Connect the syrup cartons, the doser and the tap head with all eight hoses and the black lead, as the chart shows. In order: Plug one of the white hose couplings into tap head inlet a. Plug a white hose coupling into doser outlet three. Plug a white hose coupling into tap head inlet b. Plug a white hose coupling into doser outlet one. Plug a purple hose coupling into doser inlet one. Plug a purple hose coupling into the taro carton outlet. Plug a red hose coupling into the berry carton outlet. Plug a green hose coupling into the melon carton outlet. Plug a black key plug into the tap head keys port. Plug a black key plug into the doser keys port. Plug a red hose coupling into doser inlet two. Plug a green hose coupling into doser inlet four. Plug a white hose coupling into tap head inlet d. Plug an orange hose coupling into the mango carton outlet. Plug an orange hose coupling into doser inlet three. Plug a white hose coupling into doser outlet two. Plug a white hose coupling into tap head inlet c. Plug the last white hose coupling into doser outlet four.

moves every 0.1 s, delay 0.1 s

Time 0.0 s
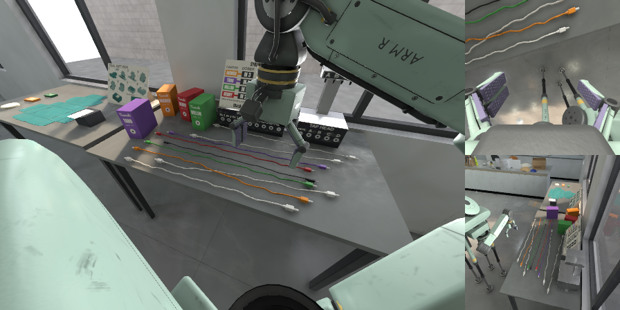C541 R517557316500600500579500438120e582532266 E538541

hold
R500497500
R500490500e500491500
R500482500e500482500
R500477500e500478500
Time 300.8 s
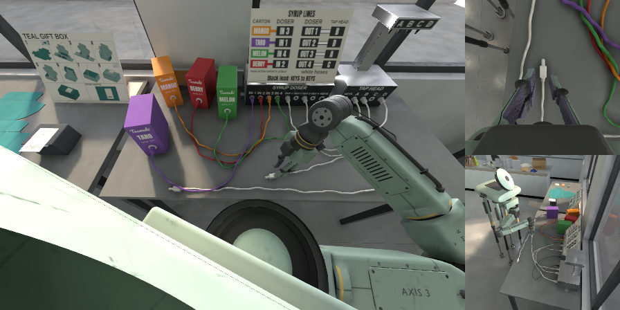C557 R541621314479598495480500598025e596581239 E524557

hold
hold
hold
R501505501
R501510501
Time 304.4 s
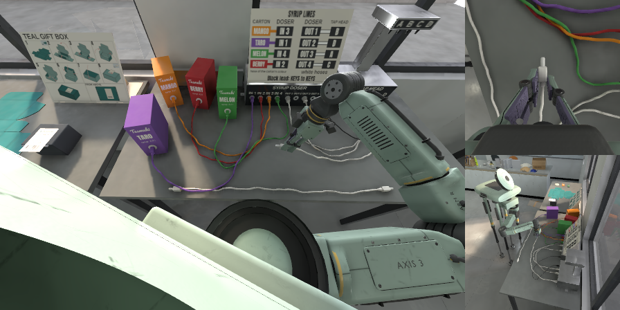C557 R553617338478598504523501597015e597576252 E524557

R515497533500528500500
R515497533501528500500e498490515
R516497533501528499500e497487517
R515498533501527499500e497491517
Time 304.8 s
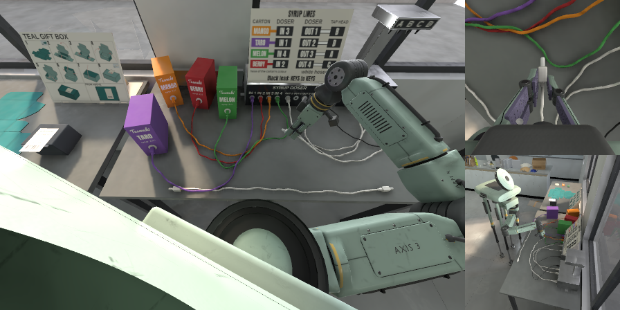C557 R560615353482598512561501579015e596572259 E524557

R515499534501527499500e496493520
R515499534500528499500e495492521
R515499534500528500500e494492522
R515499535501527500500e493493523
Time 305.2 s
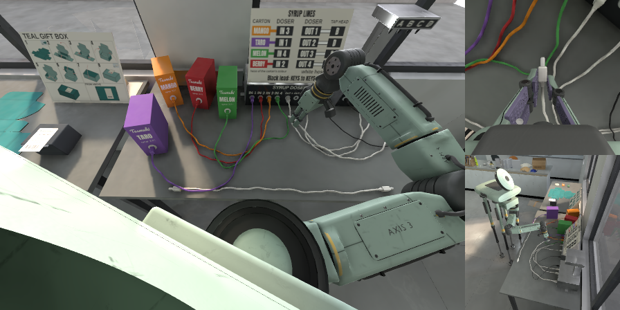C557 R566614368489598518588501547015e594568269 E524557

R515501534501526499500e492494524
R514502535501525499500e490494527
R514503535500521499500
R514505535500516499500
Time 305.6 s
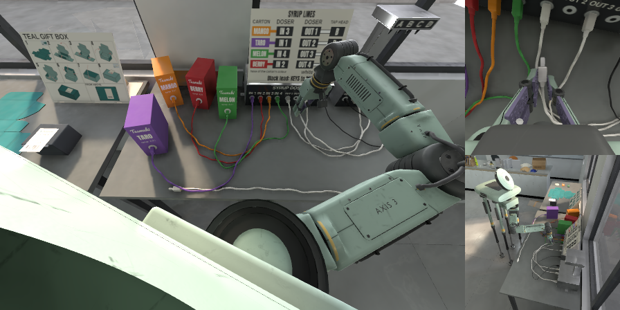C557 R574615385497598521600501508015e589565284 E524557

R513507535501510499500
R511510530501505499500
R509513525e488505521
R505512517e491502515
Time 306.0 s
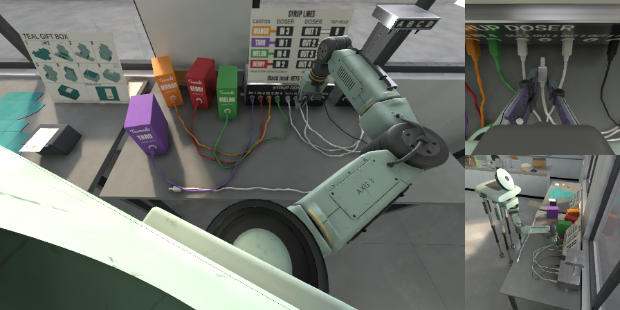C557 R579619399500598521600501497015e583567296 E524557

R501508509e496503506
R500504503
hold
hold
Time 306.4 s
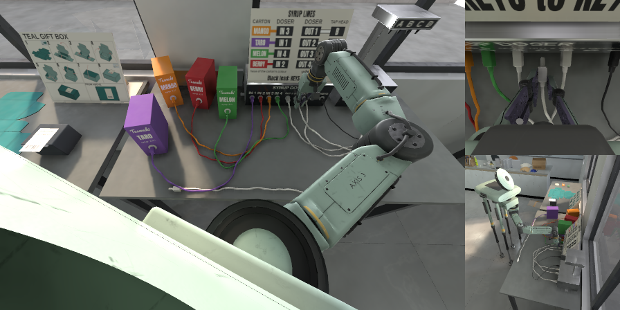C557 R579621401501598522600500498015e581568298 E524557

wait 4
R500500501
R500500504
R500500505
R499500505
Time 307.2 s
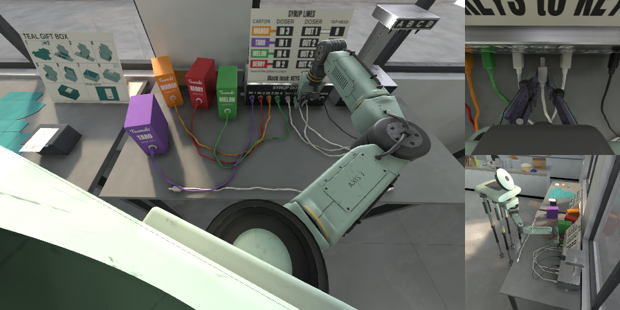C557 R579621402500598522600500498015e581568299 E524557

R500500505
R500500505
R500500505
R500500505
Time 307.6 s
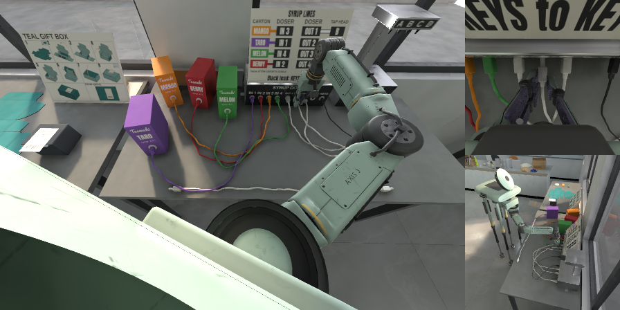C557 R579621404500598522600500498015e579568301 E524557

R500500505
R500500506
R500500507
R500500508
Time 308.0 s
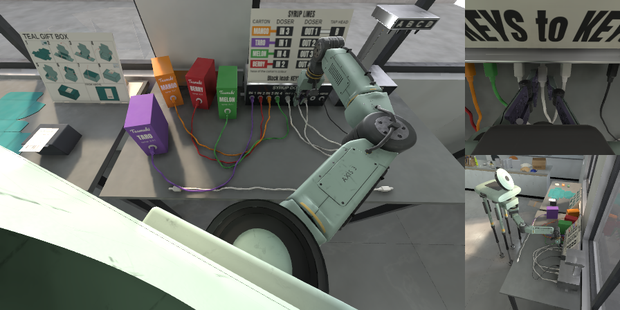C557 R579621406500598521600500498015e578569303 E524557

R500500507502500500500
R499501508
R498500510
R498500512
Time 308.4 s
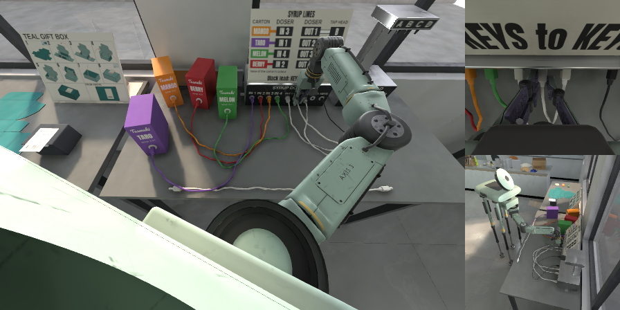C557 R579621408500598521600500498015e577569305 E524557

R498501511
hold
hold
R499500506
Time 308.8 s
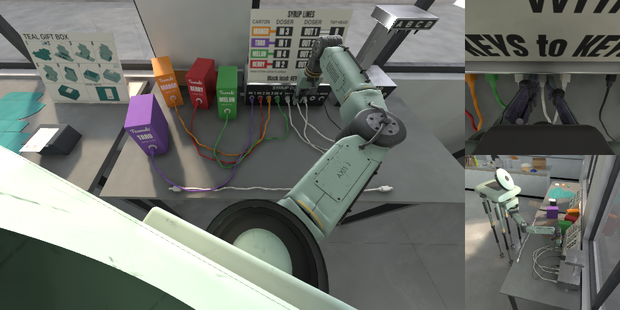C557 R579621409500598520600500498015e575569307 E524557

R501500503502500500500
R501500501
R500500499
R499500499501501500500
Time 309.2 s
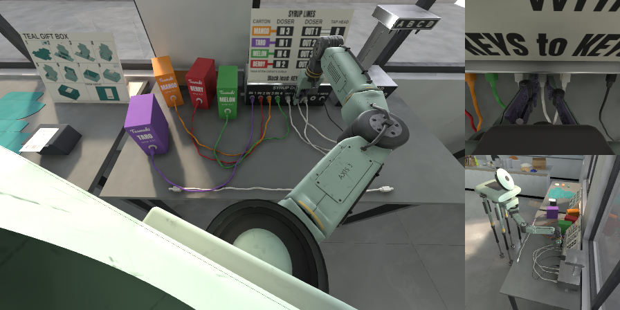C557 R579621408500598521600500498015e576569305 E524557

R499500499
hold
R500500499
R500500499500500500510
hold
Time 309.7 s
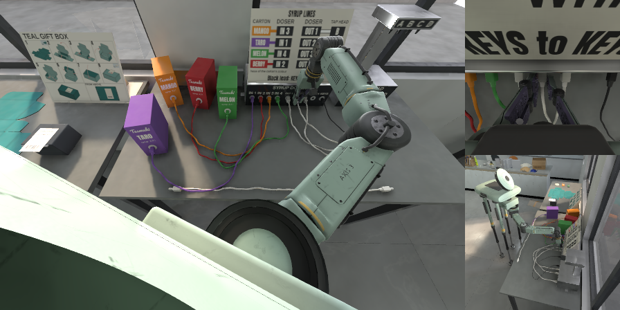C557 R579621408501598522600500497015e577569304 E524557

hold
hold
hold
hold
R499495496
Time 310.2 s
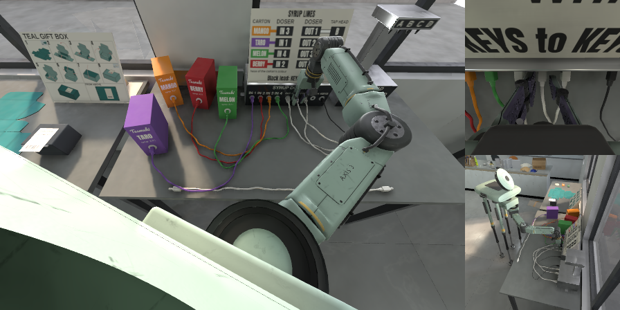C557 R579621408501598522600500497025e577569304 E524557

R496489491
R489484482e511488484
R482482472e516487475
R476483465e517487471
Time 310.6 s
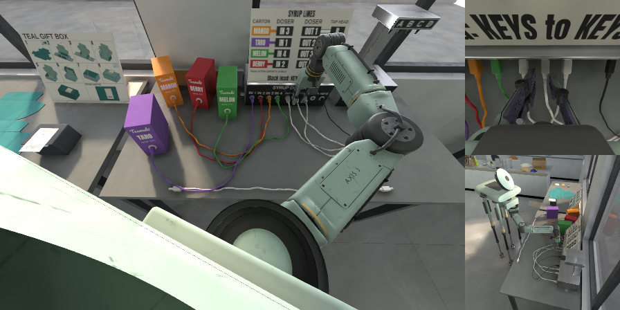C557 R577617403501598522600500497025e580566300 E524557

R474485463e515488472
R476489467
R481493473
R487496482
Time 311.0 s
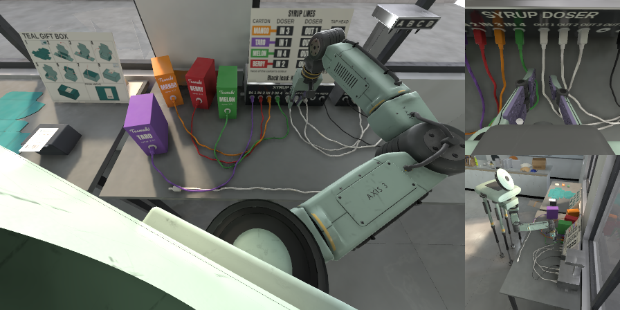C557 R565610387501597523600499497025e587561286 E524557

R492497490
R496499495
hold
hold
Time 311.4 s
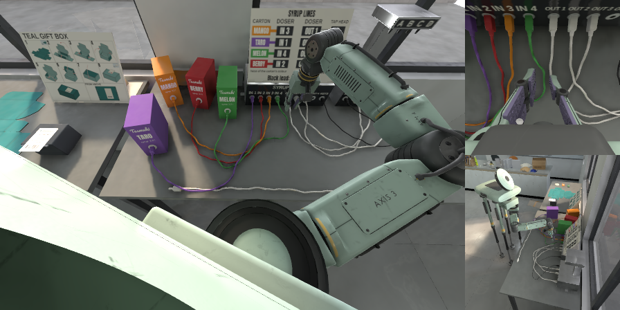C557 R562609383501598522600500497025e588561284 E524557

hold
B501499500
B501497500
B502493500
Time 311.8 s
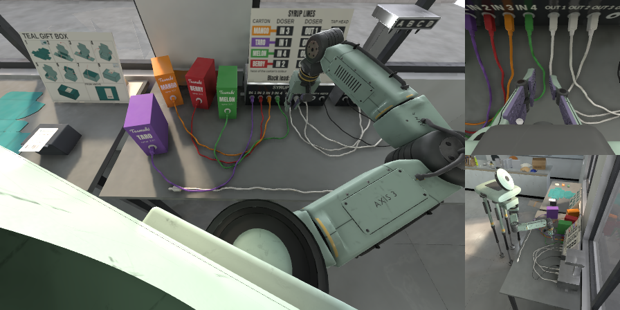C557 R562609383501598522600500497025e588561284 E524557

B503489500
B504485500
B505482500
B505479500
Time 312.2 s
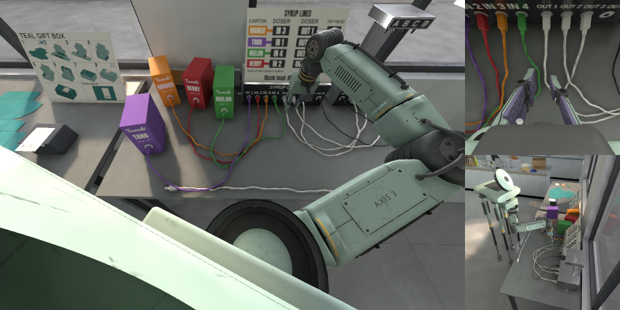C557 R562609383501598522600500497025e588561284 E524557

B506476500
R500500500 B507472500
B508469500
B509466500
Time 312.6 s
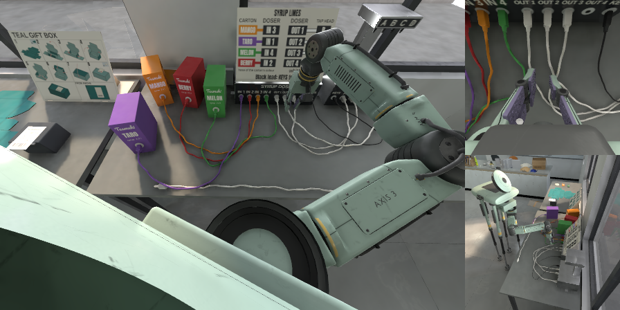C557 R562609383501598522600500497025e588561284 E524557

B510465500
B510463499
B510461499
B511459500
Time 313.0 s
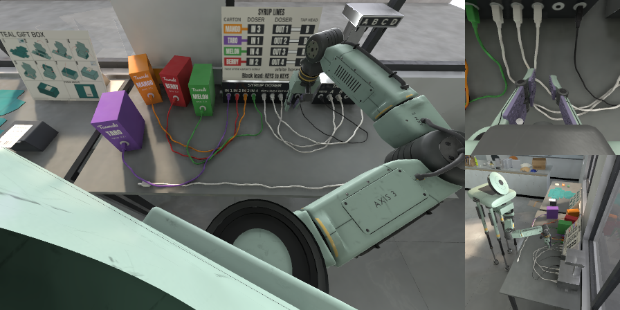C557 R562609383501598522600500497025e588561284 E524557

B511458500
B511458500
B512456500
B512455500
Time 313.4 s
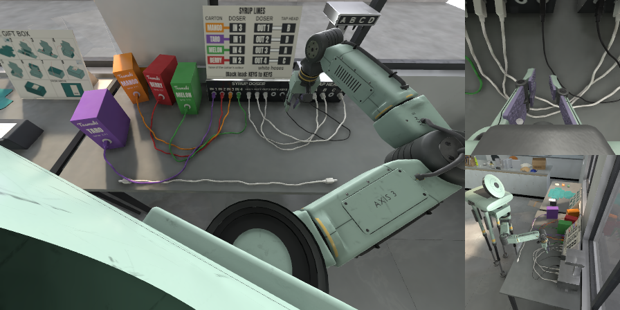C557 R562609383501598522600500497025e591561284 E524557

B511457499
B511456499
B511458500
B511459500
